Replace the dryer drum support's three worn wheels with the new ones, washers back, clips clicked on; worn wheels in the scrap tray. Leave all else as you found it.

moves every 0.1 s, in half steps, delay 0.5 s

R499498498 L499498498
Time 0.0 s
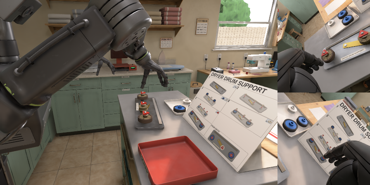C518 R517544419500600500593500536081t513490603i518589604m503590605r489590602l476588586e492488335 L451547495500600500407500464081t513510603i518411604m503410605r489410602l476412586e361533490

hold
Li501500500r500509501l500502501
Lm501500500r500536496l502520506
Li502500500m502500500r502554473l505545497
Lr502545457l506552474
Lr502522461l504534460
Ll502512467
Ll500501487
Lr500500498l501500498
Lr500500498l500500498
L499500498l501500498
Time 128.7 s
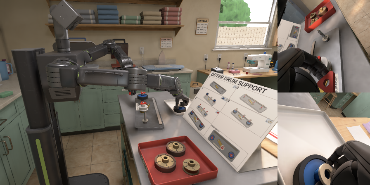C518 R566600483500600500581500559013t514522591i514557591m505536561r492534556l482533550e497537415 L490577493500600500451500587029t513481604i520440606m505440605r491464547l482465543e445511576

R498466500m500500497r500500498l500500498
R493436493t500506498i500494498r499500498l500500498
R484404484r499500498
R464398464i501493498m500501499r500500498l500501498e497428437
R436416435e487430398
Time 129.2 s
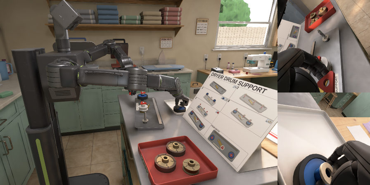C518 R566600483500600500581500559010t514524590i515556590m505536556r492534552l483533547e497537415 L490577493500600500451500587029t513481604i520440606m505440605r491464547l482465543e445511576

R413442408
R397462393m500501499r500501499l500501499
R389470386
R385474383
R385478383
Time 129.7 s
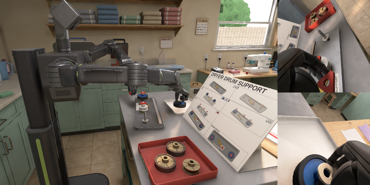C518 R563587480501600500581499559010t514524590i514555591m505537554r492533549l482533544e497527407 L490577494500600500451500587029t513481604i520440606m505440605r491464547l482465543e445511576

R385480385r499501499l500501500
R387484386
R389488388e404504381
R400492401
R418494421
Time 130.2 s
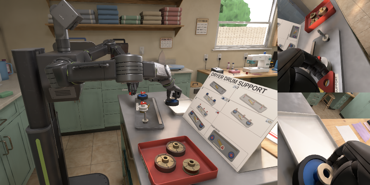C518 R545580460501600500581499558010t514524590i515555591m505538553r492534548l482535543e488520379 L490577493500600500451500587029t513481604i520440606m505440605r491464547l482465543e445511576

R441496446
hold
R483500486
hold
hold
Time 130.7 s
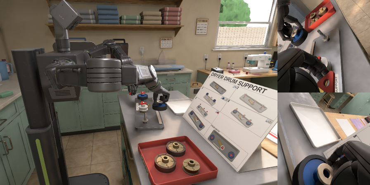C518 R525577440501600501581499558010t514524590i515555591m505538553r491535547l482535543e471521357 L490577493500600500451500587029t513481604i520440606m505440605r491464547l482465543e445511576

hold
hold
hold
R498498502
hold
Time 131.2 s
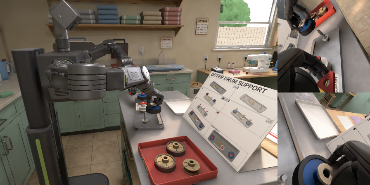C518 R520577434500600500581500559010t514524590i515555591m505538553r491535547l482535543e467523354 L490577493500600500451500587029t513481604i520440606m505440605r491464547l482465543e445511576

hold
R481500510
R466500521
R447502529
R440506532 Lt500488497i500507498m499506498
R451514527
R466522519
R483528508
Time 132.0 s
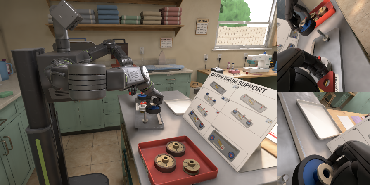C518 R518578435500600500581500559010t514524590i515555591m505538553r491535547l482535543e467523354 L490577493500600500451500587029t513481604i520440606m505440605r491464547l482465543e445511576

R492534503
R496540502
R498546502
R498542502
R498536502
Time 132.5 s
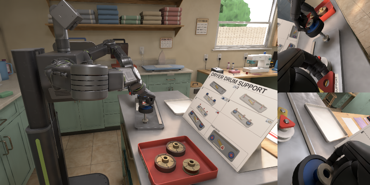C518 R510581440500600500581500559010t514524590i515555591m505538553r491535547l482535543e468524355 L490577493500600500451500587029t512482604i520441605m505440605r491464547l482465543e445511576

R498532502
R498528502
R498520502
Rt501505499i501495498r500501499 Lt502488498i499506499
R498504502t500502499i500498499r500501500
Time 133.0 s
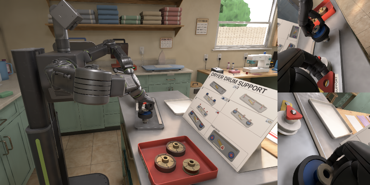C518 R510589440500600500581500559011t513523590i515555591m505538553r491535547l482535543e470527355 L490577493500600500451500587029t512482604i520441605m505440605r491464547l482465543e445511576

Rt500499500i500501500r500499500
Rt500499500r500499500
Rt500498500i500502500
Rt500497500i500502500
Rt499494500i499506500m500500502r500500501l500499501
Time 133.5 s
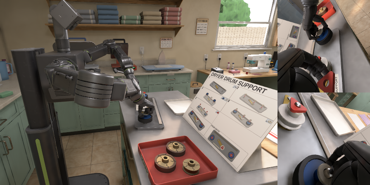C518 R510592440500600500581500559011t513523591i515555591m505538553r491536547l482536543e470528356 L490577493500600500451500587029t512482604i520440605m505440605r491464547l482465543e445511576

Rt500493500i499507500m500498504r500499503l500500502
Rt500495500m500499508l500499503
Rm500499506r500499505l501498505
R496498500m500500510r500500504 L500500498
R496482502m500501510l500500502e502486504 L506500485
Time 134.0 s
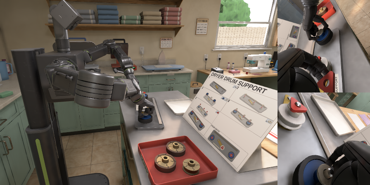C518 R510592440500600500581500559017t513519591i514558592m505538553r491535547l482535543e470528356 L490577493500600500451500587029t512482604i520440605m505440605r491464547l482465543e445511576

R498460502t500499500i500502500m500501510r500500502l500500501 L514500465
R498434502498502500500m499502508r500500502l500500501 L527502436
R501410494498506500500m500500501 L540502410500498500500
R504396466500514500500m500500497l500500501 L546502388e585490400
R509390437500522500500m500499495 L551502377e584494390
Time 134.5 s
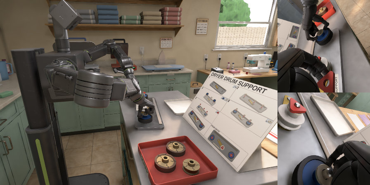C518 R510591440500600501581500559023t513514591i513564591m505536560r491534553l482533548e470528356 L490577493500600500451500587029t512482604i520440605m505440605r491464547l482465543e446511576

R513388413500528500500 L552504373498498498500e579498382
R514386401500532500500 L554504371498498498500
R517390399500532500500 L554504371
R516396403500530500500 L554504373498498498500
R513412419500526500500 L553502375498498498500
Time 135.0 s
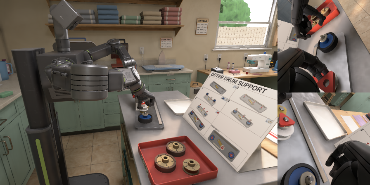C518 R511576436500600500584500554026t513513591i513566591m505537564r492534555l482533549e466523353 L498578477499600501450499587029t512482604i520440605m505440605r491464547l482465543e459509562

R509432437498520500500 L548502384e536522385
R504458462 L540502404
L530500429498498498500
R499490494 L517500457
R498494500500502500500
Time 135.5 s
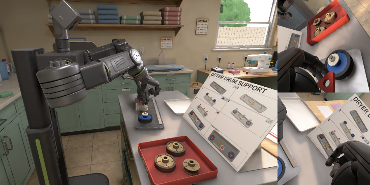C518 R514556418500600501593499536025t513513591i513566591m505536562r491534555l482533550e453523345 L508579453499600501449499586029t512482604i520440605m505440605r491464547l482465543e471512539

hold
R498498502
hold
hold
hold
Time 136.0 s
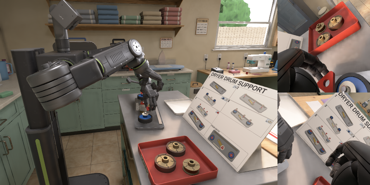C518 R515551413500600500595500531025t513513591i513566591m505536562r491534555l482533550e451523344 L514580439500600500449500586029t512482604i520440605m505440605r491464547l482465543e475515526

L498498502
L498498504
hold
L498498504
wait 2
L483502508t500490498i500505499m501504499
L470508513t500492498i500504499m501503499
L464518516t500494499m501502500r500500501l500500501
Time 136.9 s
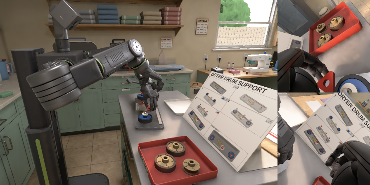C518 R515551413500600500595500531025t513513591i513566591m505536562r491534555l482533550e451523344 L515579439500600500448500586029t512482604i520440605m505440605r491464547l482465543e475515526

L468524515t500495499i499503500m500502500r500501502
L477524512l501501502
L485520507t501496500r500501502l501501502
L492514503r500500502
L496512502i500503499r500500502l500501502
Lt501496499
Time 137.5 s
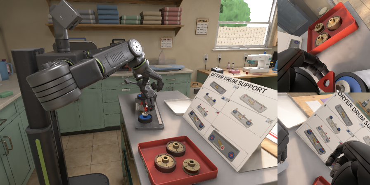C518 R515551413500600500595500531025t513513591i513566591m505536562r491534555l482533550e451523344 L511582441500600500448500586030t512482604i520440605m506439606r491464548l482465543e474514528

Lt501497500i500502500m500501500
Lt500499500i500501500l500500499
Lt499501500i500499500m500499500r500500499
Lt499502500i500498500m500499500l500499499
Lt500502500i500497500m500498500
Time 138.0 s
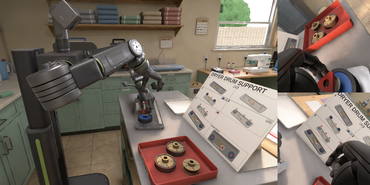C518 R515551413500600500595500531025t513513591i513566591m505536562r491534555l482533550e451523344 L509585441500600500448500586030t512483605i520440605m506440606r492465551l482467546e475515528

Lt500503500i500497500m500497500
Lt500503500i500495500m500496500r500500502l501500501
Li500497500r500501503l500500501
Lt500501500r500501504l500500501
Lr500501503l500500501
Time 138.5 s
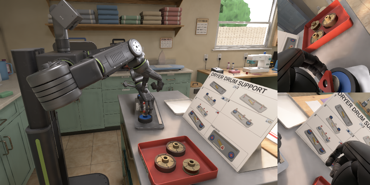C518 R515551413500600500595500531025t513513591i513566591m505536562r491534555l482533550e451523344 L509585441500600500448500586033t512484605i520439606m506438606r492465550l482466545e475515528

L496496502m500500499l500500501
L496486502r500500502l500500501
L498474502l500500501
L498474502l500500501
Ll501501503
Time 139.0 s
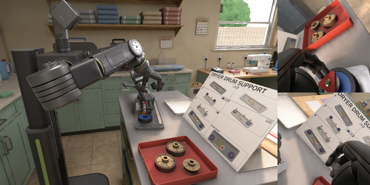C518 R515551413500600500595500531025t513513591i513566591m505536562r492534555l482533550e451523344 L509585441500600500448500586040t512487605i520435606m506434606r492466554l482466546e475515528

hold
hold
hold
Lt500497500i500503500m500503500
Lt500491500i500509500m500508500
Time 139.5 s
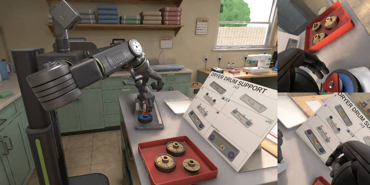C518 R515551413500600500595500531025t513513591i513566591m505536562r492534555l482533550e451523344 L509582441500600500448500586040t512487605i520435606m506434605r492466556l482466548e474514529

Lt500487500i500513500m500512500
Lt501496500i500504500m500504500
Lt501487497i499506498m499506498r500500499l500500499
Lt500499500i500503500m500502500r500500499l500501500
Lt500493498i500505499m500503499
Lt502481493i499511497m500509497r500500498l500500499
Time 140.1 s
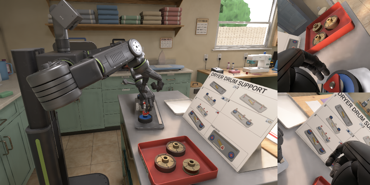C518 R515551413500600500595500531025t513513591i513566591m505536562r492534555l482533550e451523344 L509581441500600500448500586026t512480605i520442606m506441605r492466556l482467550e474514529

Lt500500501i500501500m500501501r500500501l500499500
Lt501496499i499502500m500502500r500500501
Lt499511504i501495502m500497503l500500501
L498502500m500499501
L498506500
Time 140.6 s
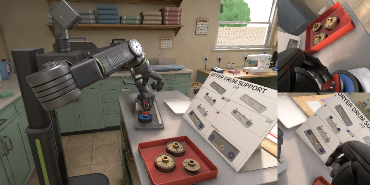C518 R515551413500600500595500531025t513513591i513566591m505536562r491534555l482533550e451523344 L509581441500600500448500586007t513469603i520450604m505448604r492466555l482468550e474514529

L498512500
L498516500t500501500e503506488
L498520500
L498520502
L496526502i500499500
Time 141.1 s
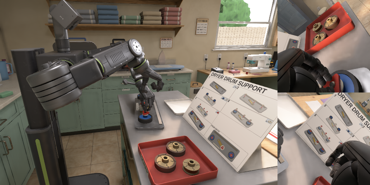C518 R515551413500600500595500531025t513513591i513566591m505536562r491534555l482533550e451523344 L509582441500600500448500586012t513473605i520449605m505448605r492466556l482467550e474514529

L498530502m500499500
L498530502
L498530502i500498501
Lt501499500
Li500498501m500498501
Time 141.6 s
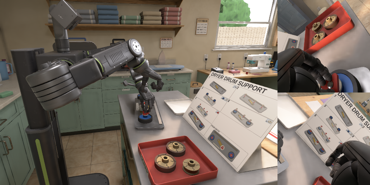C518 R515551413500600500595500531025t513513591i513566591m505536562r492534555l482533550e451523344 L509583441501600499448501586013t512474605i520449605m505449605r492466556l482467550e475514528

hold
Lt502498500i501497501
L498526504
L498508504m500497502
L498484504t503502500i501493501m500494501
L489452505t503509500i501486501m500487501
L477416508t503515500i501480500m500482500e484450518
L454384515t500512500i500490500m500490500e473426529
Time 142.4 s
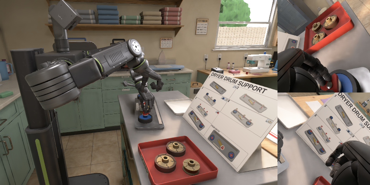C518 R515551413500600500595500531025t513513591i513566591m505536562r491534555l482533550e451523344 L509584441501600499448501586013t512474604i519449605m505448605r492466556l482467550e475515528

L435372523t498506500i499498500m500497500e464416538
L425370526t498501500i499503500m500502500e459418542
L425376526i500503500e457426542
L435396523e462440534
L448420519m500501500
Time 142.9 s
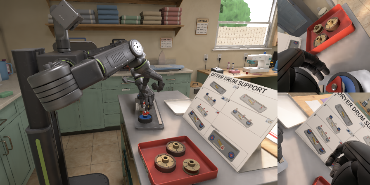C518 R516551413500600500595500531025t513513591i513566591m505536562r491534555l482533550e451523344 L507575442500600500448500586041t515485604i521431605m505432605r492466556l482467550e473509530

L465450512
hold
hold
hold
hold
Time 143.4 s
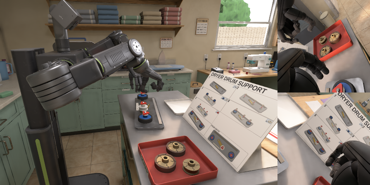C518 R515551413500600500595500531025t513513591i513566591m505536562r491534555l482533550e451523344 L495553446501600500448501586039t513487604i520435606m505434605r492466556l482467550e465495538

hold
hold
hold
hold
hold
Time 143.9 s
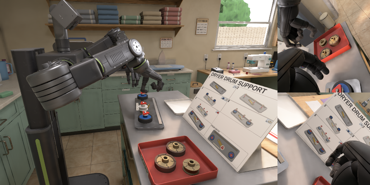C518 R515551413500600500595500531025t513513591i513566591m505536562r491534555l482533550e451523344 L493550447500600500448500586039t513486604i520435606m505435605r492466556l482467550e464493539

hold
hold
hold
hold
hold
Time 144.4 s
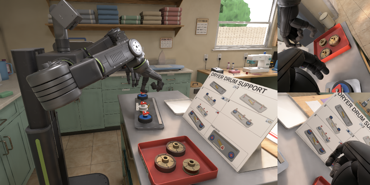C518 R515551413500600500595500531025t513513591i513566591m505536562r491534555l482533550e451523344 L493550447500600500448500586039t513486604i520435606m505435605r492466556l482467550e464493539

done
